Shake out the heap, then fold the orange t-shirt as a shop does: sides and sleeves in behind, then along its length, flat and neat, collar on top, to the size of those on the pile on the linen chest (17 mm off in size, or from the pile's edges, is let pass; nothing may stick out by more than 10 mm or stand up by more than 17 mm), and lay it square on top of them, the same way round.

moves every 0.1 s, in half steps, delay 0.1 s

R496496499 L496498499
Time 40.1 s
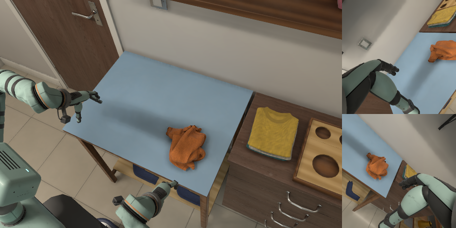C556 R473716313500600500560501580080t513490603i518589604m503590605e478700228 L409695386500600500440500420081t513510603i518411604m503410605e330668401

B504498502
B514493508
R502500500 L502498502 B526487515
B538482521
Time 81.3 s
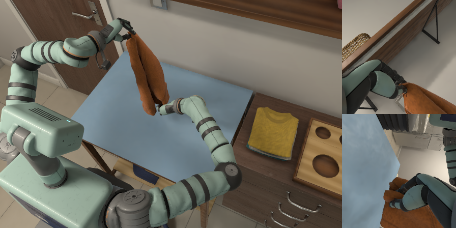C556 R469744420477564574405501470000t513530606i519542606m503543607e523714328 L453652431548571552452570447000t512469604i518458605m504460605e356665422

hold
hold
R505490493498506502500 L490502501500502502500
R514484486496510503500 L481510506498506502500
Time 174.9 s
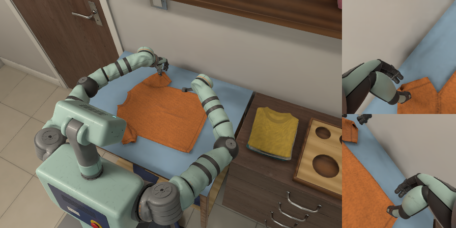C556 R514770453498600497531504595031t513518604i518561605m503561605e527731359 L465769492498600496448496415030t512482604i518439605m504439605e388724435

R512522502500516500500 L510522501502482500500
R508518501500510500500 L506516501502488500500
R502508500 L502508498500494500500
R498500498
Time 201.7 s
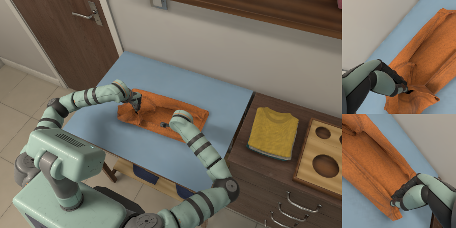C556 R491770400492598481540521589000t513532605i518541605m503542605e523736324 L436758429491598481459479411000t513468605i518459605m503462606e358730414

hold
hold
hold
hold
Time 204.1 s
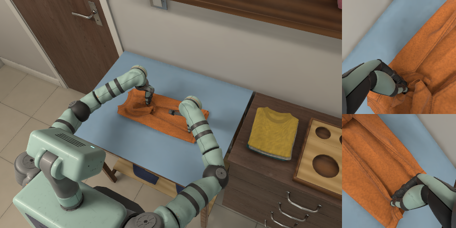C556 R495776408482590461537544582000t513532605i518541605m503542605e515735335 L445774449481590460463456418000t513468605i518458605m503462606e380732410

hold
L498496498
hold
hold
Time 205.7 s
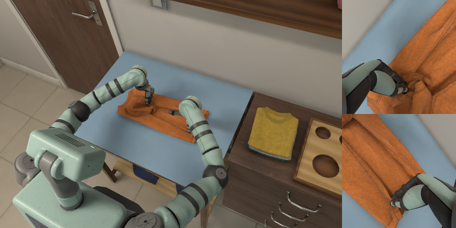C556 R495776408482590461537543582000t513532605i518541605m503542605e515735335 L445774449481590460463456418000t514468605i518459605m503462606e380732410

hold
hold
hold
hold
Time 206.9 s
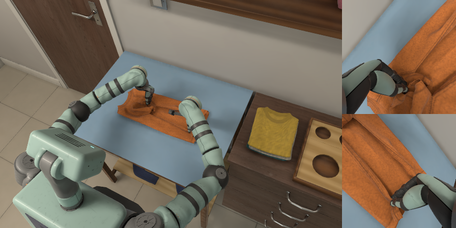C556 R495776408482590461537543582000t513532605i518541605m503542605e515735335 L445774449481590460463456418000t514468605i518459605m503462606e380732410

hold
hold
hold
hold
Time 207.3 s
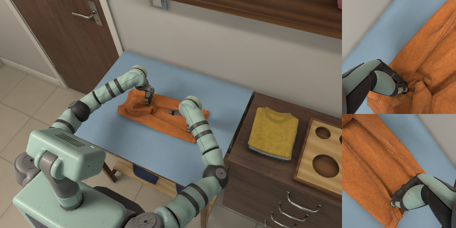C556 R495776408482590461537543582000t513532605i518541605m503542605e515735335 L445774449481590460463456418000t514468605i518459605m503462606e380732410

hold
hold
hold
hold
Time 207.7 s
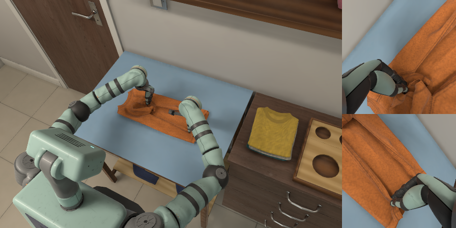C556 R495776408482590461537543582000t513532605i518541605m503542605e515735335 L445774449481590460463456418000t514468605i518459605m503462606e380732410

hold
hold
hold
hold
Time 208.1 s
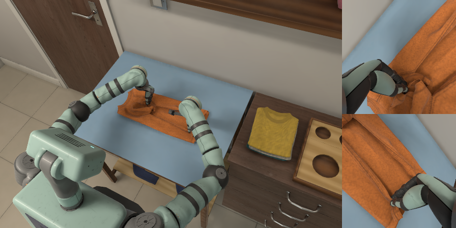C556 R495776408482590461537543582000t513532605i518541605m503542605e515735335 L445774449481590460463456418000t514468605i518459605m503462606e380732410

hold
hold
hold
hold
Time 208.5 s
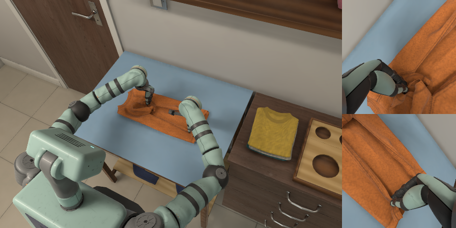C556 R495776408482590461537543582000t513532605i518541605m503542605e515735335 L445774449481590460463456418000t514468605i518459605m503462606e380732410

R500496500 L500494502502500498500
R502494502498500500500 L501492506506502497500
R503492504 L501490508509502495500
R505492507 L501490510511500493500
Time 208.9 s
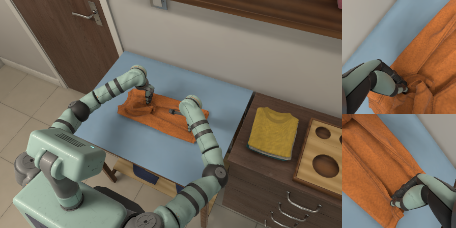C556 R496776409482590460537544582000t513532605i518541605m503542605e515735335 L446774450482591463462459417000t514468605i518459605m503462606e380732410

R505492507 L500490514511500493500
R505494507 L502492514511500493500
R505496507 L502496512513500494500
R505498507 L502498512513500496500
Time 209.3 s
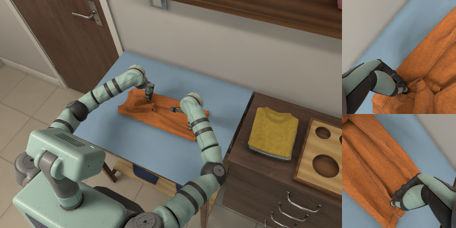C556 R497775411482590460537544582000t513532605i518541605m503542605e514734337 L447773454487595471460468414000t514468605i518459605m503462606e378732411

R503498506 L502500514511500495500
R503500506 L502500512511500493500
R503502504 L501502510511500495500
R504500503 L499502508508500497500
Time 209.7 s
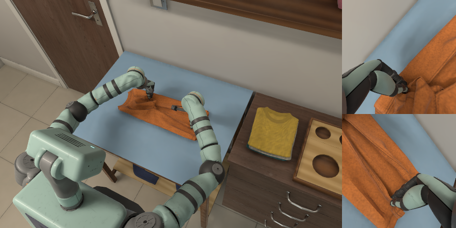C556 R498776413481590460537544582000t513532605i518541605m503542605e513734338 L448773458491597479459477412000t514468605i518459605m503462606e376733411

hold
hold
hold
hold
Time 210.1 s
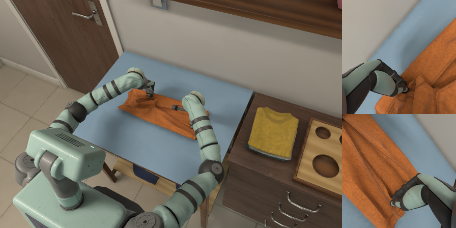C556 R499776414482590460537544582000t513532605i518541605m503542605e512734339 L448774459491598482459480411000t514468605i518459605m503462606e376734411

hold
hold
hold
hold
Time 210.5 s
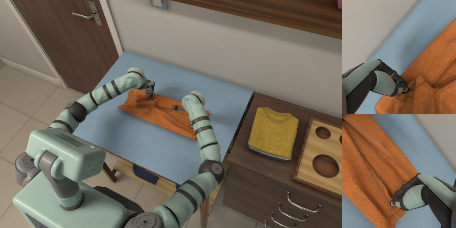C556 R499776414482590460537544582000t513532605i518541605m503542605e512734339 L448774459491598482459480411000t514468605i518459605m503462606e376734411

hold
hold
hold
hold
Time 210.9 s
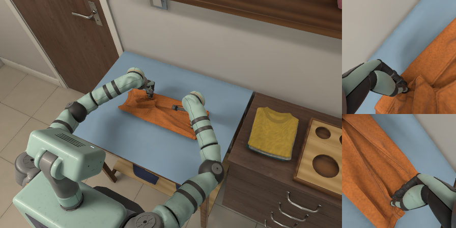C556 R499776413482590460537544582000t513532605i518541605m503542605e512734339 L448774459491598482459480411000t514468605i518459605m503462606e376734411

L497492496
R499494496 L495490491
R497494494502500498500 L493488489
R497492494 L492486487
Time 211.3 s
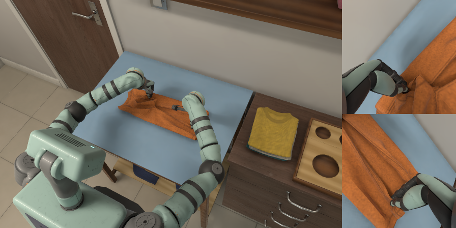C556 R499776413482590460538543582000t513532605i518541605m503542605e513734338 L447773458492598482459480411000t514468605i518459605m503462606e374734411

R497492494502500498500 L490484483
R497492494 L489484480
R497492492502500500500 L489484480498498500500
R495492491504500499500 L489484480
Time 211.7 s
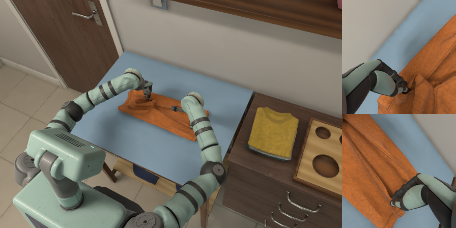C556 R498775412483591462538542582000t513532605i518541605m503542605e513734337 L445770455492598482459480411000t514468605i518459605m503462606e372734412

R495492491504500499500 L487484478
R495490489 L485486476
R494490487502500498500 L483488474
R493492489504500499500 L483488476
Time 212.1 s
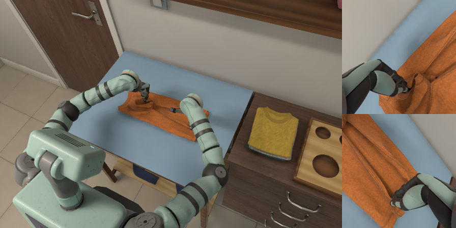C556 R497774410484592464538539584000t513532605i518541605m503542605e516734335 L442768449492598481460479411000t514468605i518459605m503462606e366734412

R497494492 L490490483498500502500
L495494491496500503500
R500498498 L500502500494500503500
R500500502498500500500 L503506506489500505500
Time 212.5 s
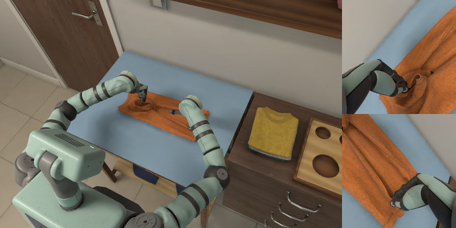C556 R497774410484592465539538584000t513532605i518541605m503542605e516734334 L441767447490597478460476411000t514468605i518459605m503462606e366733413

R501502504496500501500 L505510511489500505500
R501504504 L504512513489500505500
R502504502498500502500 L505512511489500505500
R502504502496500501500 L505512509489500505500
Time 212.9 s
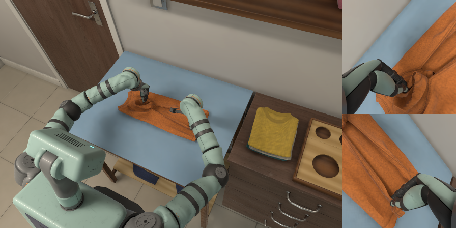C556 R498775411483591463538540583000t513532605i518541605m503542605e515734335 L442770450487595470461468414000t514468605i518459605m503462606e370733412

R500502502 L503514506491500505500
R500502502498500500500 L501512504494500503500
R502502500498500502500 L500508502494500503500
R500500500498500502500 L500506500
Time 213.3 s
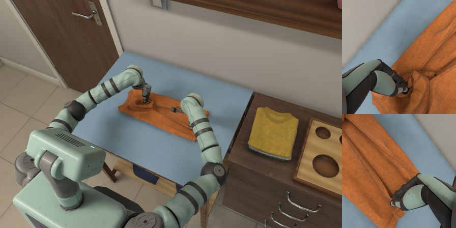C556 R498776412482590461538543582000t513532605i518541605m503542605e514735337 L443774452484592463462460417000t514468605i518458605m503462606e376732411

hold
L498498498
hold
hold
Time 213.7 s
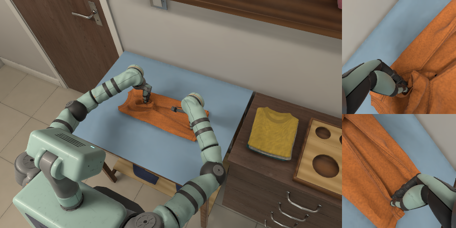C556 R498777412482590460538544582000t513532605i518541605m503542605e513735337 L443774452483591463462459417000t514468605i518458605m503462606e376732411

hold
L499492494
L497486492
L495482489502500498500
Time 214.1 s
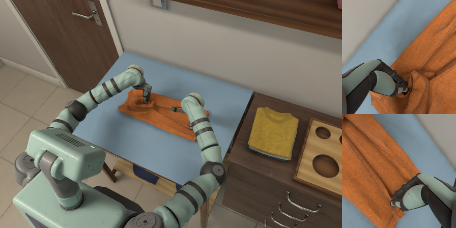C556 R498777412482590460538544582000t513532605i518541605m503542605e513735337 L443773451483591463462460417000t514468605i518458605m503462606e376732411

L496480487504500497500
L496476485504502499500
L494474481504502499500
L493474479506500497500
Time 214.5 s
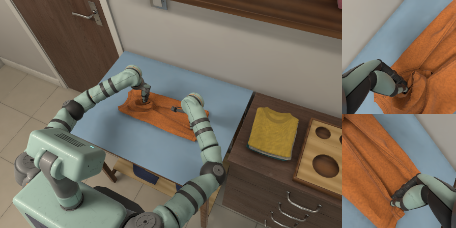C556 R498777412482590460538544582000t513532605i518541605m503542605e513735337 L442770449484593466461463416000t514468605i518458605m503462606e373732412

L493474477506500497500
L491474475506500497500
L492478473506500497500
L490480468504500499500
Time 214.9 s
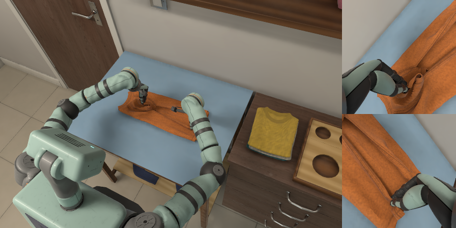C556 R498777412482590460538544582000t513532605i518541605m503542605e513735337 L441764443487595472460469414000t514468605i518459605m503462606e367731413

L489482464504500499500
L487482462504500497500e482506502
L485482460504500497500
L485484460504500499500
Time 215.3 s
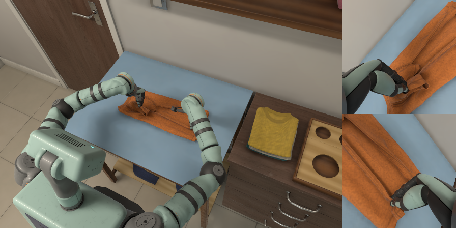C556 R498777412482590460538544582000t513532605i518541605m503542605e513735337 L438761435490596476459474412000t514468605i518459605m503462606e361731414

L487486462504500499500
L490488468504500499500
L491490477504500499500
L497494490
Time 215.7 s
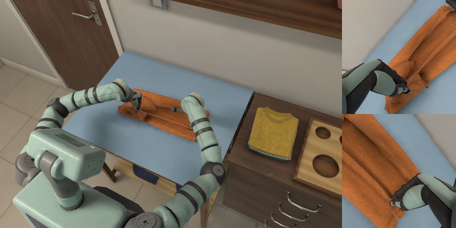C556 R498776412482590460538544582000t513532605i518541605m503542605e513735337 L436759429491598480459478411000t514468605i518459605m503462606e357730414

L501498504498500502500
L508502517496500503500
L515506526494500503500
L518508531494500501500
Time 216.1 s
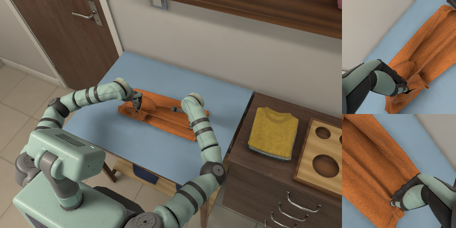C556 R498777412482590460538544582000t513532605i518541605m503542605e513735337 L437760432489597477459475412000t514468605i518459605m503462606e359730414

L518508535496500501500
L516510532494500503500
L512512528494500503500
L511514524494500503500
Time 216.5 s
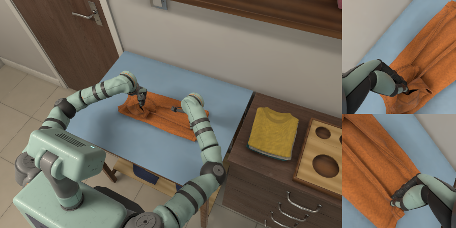C556 R498777412482590460538544582000t513532605i518541605m503542605e513735337 L441763439487595472460469414000t514468605i518458605m503462606e365730414

L509518521492500503500
L509520521492500503500
L508520519494500503500
L506520515494500503500
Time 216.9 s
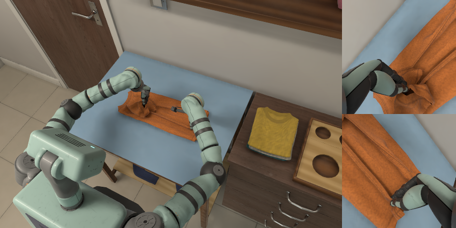C556 R498777412482590460538544582000t513532605i518541605m503542605e513735337 L443767444484593466461462416000t514468605i518458605m503462606e371731413

L505520511494500503500
L503516506496500503500
L501514504498500502500
L499512504498500502500
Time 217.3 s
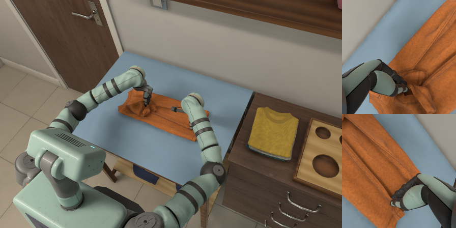C556 R498777412482590460538544582000t513532605i518541605m503542605e513735337 L444772447482590461462457418000t514468605i518458605m503462606e376732411

L500508502
L500502500
L498498498
hold
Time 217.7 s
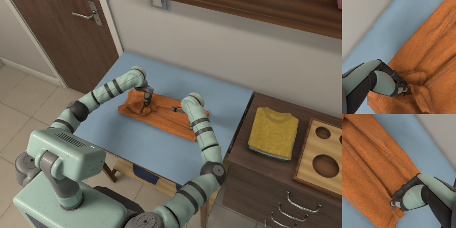C556 R498777412482590460538544582000t513532605i518541605m503542605e514735337 L445774448481590460462456418000t514468605i518458605m503462606e378732411

hold
hold
R499494496 L499490496
R497492494502500498500 L497482494502500498500
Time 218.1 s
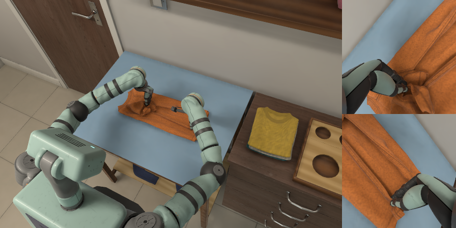C556 R498776412482590460538544582000t513532605i518541605m503542605e514735337 L444774448481590460462456418000t514468605i518458605m503462606e378732411

R495488491506500497500 L497474492504500497500
R495484491506500497500 L495470489504500497500
R495482489506500497500 L494466487506498497500
R494482487508500497500 L492464485508498497500
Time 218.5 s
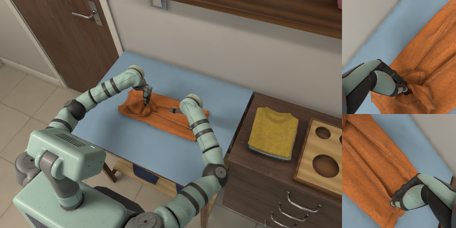C556 R497774410484592465539539584000t513532605i518541605m503542605e516734335 L444768446484592464462461416000t514468605i518458605m503462606e374731412

R494482487508500497500 L490464483509500495500
R492484487508500497500 L491466479509500495500
R492484485509500495500 L491470479509500495500
R492486485509500495500 L489474478508500497500
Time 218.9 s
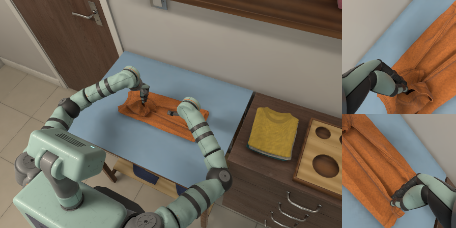C556 R496772408486595470540533586000t513532605i518541605m503542605e518734332 L442762443487595470461467414000t514468605i518458605m503462606e370730413

R490486485508500497500 L487476474508500497500e482504500
R490486483508500497500 L486478470509500495500
R490488481506500497500 L484478466509500495500
R492488481506500497500 L483480463508500497500
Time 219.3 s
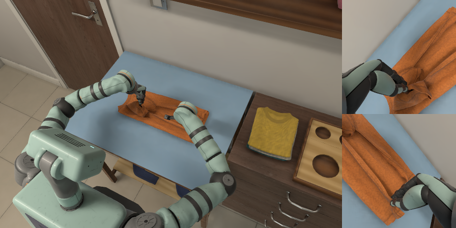C556 R494769405490597477540525588000t513532605i518541605m503542605e522734328 L439757437491597478460476412000t514468605i518458605m503462606e363729414

R490488481508500497500 L483482461506500497500
R490490481509500495500 L483486461506500497500
R490492481509500495500 L483488463509500495500
R490494481508500497500 L485490464509500495500
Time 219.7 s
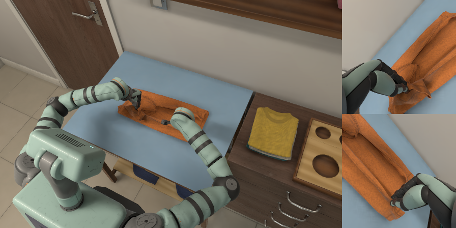C556 R493768402493598483541519589000t513532605i518541605m503542605e523734325 L436755430493598484459482411000t514468605i518458605m503462606e358728414

R492496481506500497500 L485496464508500497500
R492498483506500497500e502514488 L484500466506500497500
R490500483506500497500 L484504466506500497500
R490500483506500497500 L484506466506500497500
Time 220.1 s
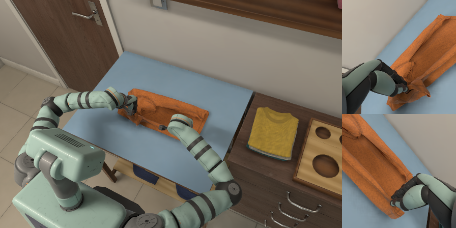C556 R491768398495599489542512590000t513532605i518541605m503542605e525736321 L433755421497600491459491409000t514468605i518458605m503462606e352728414

R492502483506500497500 L484508468506500497500
R492502483506500497500 L486512468506500497500e492518497
R492504485506500497500 L488512470506500497500
R493504489504500499500 L489510476506500497500
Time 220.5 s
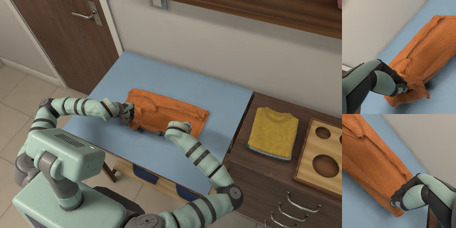C556 R490769395497600494542507591000t513532605i518541605m503542605e526738318 L430758416499600496458496409000t514468605i518459605m503462606e350729414

R495502491504500499500 L492508481
R495502491 L494508485502500500500
L495504491
hold
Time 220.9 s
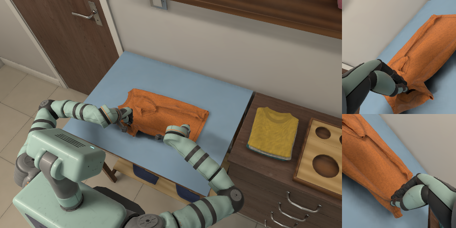C556 R489770393498600496542504591000t513533605i518541605m504540604e527739317 L429760412500600499458499409000t514468605i518459605m503462606e349731413

hold
R500496498502500500500 L500496498
hold
hold
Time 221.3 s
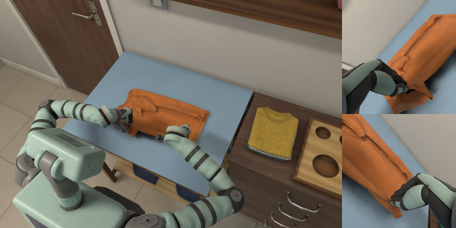C556 R489770393498600497542504591000t513533605i518541605m504540604e527739316 L429760412500600499458499409000t514468605i518459605m503462606e349731413

hold
hold
hold
hold
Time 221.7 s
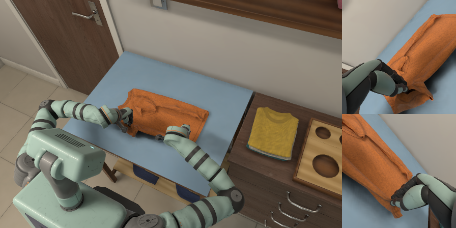C556 R489770393498600497542504591000t513533605i518541605m504540604e527739316 L429760412500600499458499409000t514468605i518459605m503462606e349731413

hold
hold
hold
hold
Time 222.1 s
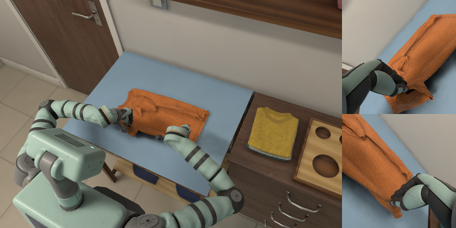C556 R489770393498600497542504591000t513533605i518541605m504540604e527739316 L429760412500600499458499409000t514468605i518459605m503462606e349731413

hold
hold
hold
hold
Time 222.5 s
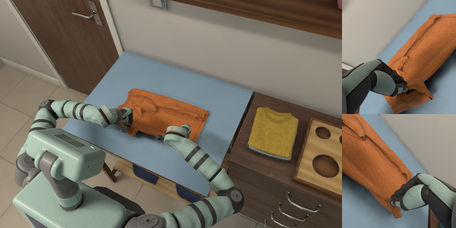C556 R489770393498600497542504591000t513533605i518541605m504540604e527739316 L429760412500600499458499409000t514468605i518459605m503462606e349731413

hold
hold
hold
hold
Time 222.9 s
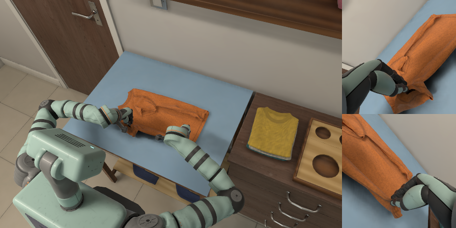C556 R489770393498600497542504591000t513533605i518541605m503540604e527739316 L429760412500600499458499409000t514468605i518459605m503462606e349731413

hold
hold
hold
hold
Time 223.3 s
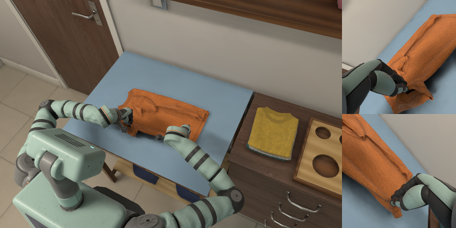C556 R489770393498600497542504591000t513533605i518541605m503540604e527739316 L429760412500600499458499409000t514468605i518459605m503463605e349731413

hold
hold
hold
hold
